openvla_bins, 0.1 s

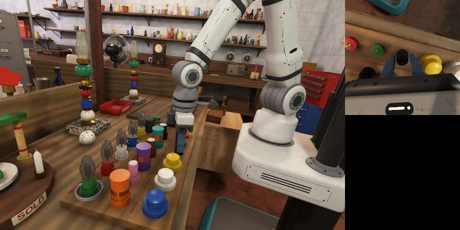R 22 97 569, -8 94 34, 10 35 -93, 34. Camera 340, 9 -93 -35

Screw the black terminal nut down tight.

128 128 128 128 128 128 0
